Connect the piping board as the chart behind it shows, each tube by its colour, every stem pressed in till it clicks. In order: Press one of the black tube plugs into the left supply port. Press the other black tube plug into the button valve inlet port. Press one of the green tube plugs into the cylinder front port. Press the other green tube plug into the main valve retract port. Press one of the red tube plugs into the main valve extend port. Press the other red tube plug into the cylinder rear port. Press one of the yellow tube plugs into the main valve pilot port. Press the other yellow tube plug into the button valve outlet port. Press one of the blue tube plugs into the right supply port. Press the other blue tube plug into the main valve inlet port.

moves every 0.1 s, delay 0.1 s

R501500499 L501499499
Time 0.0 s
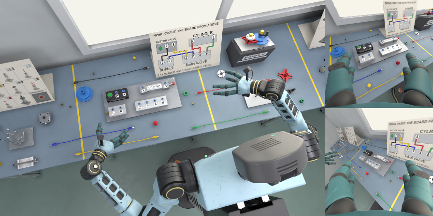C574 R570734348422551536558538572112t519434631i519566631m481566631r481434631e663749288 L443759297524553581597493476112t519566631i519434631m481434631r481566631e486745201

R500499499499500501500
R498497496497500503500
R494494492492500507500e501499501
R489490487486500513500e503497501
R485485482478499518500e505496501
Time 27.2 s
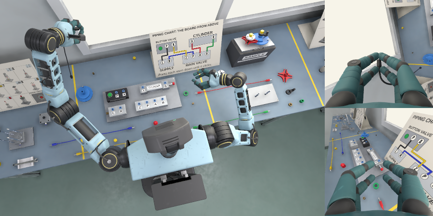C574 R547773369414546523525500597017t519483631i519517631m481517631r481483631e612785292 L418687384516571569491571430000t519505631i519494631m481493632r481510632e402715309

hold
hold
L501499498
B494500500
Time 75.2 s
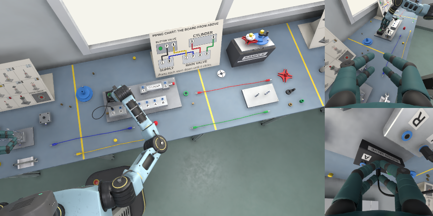C574 R437805360470590533427500432000t519497632i519508633m481507630r481490630e494773280 L330753287564556552563500422018t519517631i519483631m481483631r481517631e283723183

R502495498t500487499i500509499m500510501r500493501
R508484490t500488500m500510501r500493501
R516471481499501501500
R523463474497505503500i500503500m500503500
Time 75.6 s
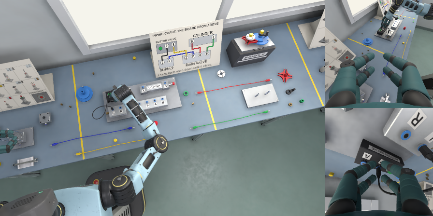C574 R437803360470590533427500432012t519486631i519514631m481514631r481485631e495772279 L330753288564556552563500422018t519517631i519483631m481483631r481517631e283723183

R526463470493510506500r500499500e524493486
R523472471487519511500
R518480474482527515500
R514487478479531515500
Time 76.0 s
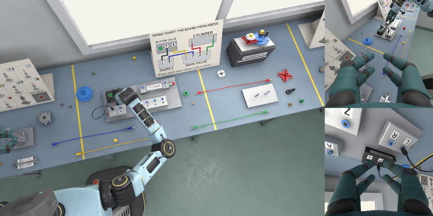C574 R445791350467589531420491441018t519483631i519517631m481517631r481483631e504769274 L330753287564556552563500422018t519517631i519483631m481483631r481517631e283723183

R512490480477531514500
R511491481476532514500
R511491481475534513500
R510491482475534512500
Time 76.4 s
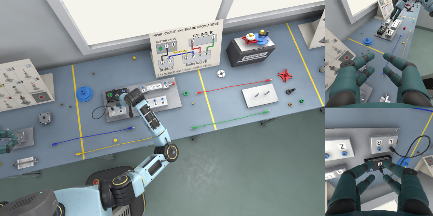C574 R450787342460589521409464481018t519483631i519517631m481517631r481483631e507770271 L330753288564556552563500422018t519517631i519483631m481483631r481517631e283723183

R509491483475533511500
R507490484476532510500
R505490483476532509500e506497494
R502490482477532509500e510493492
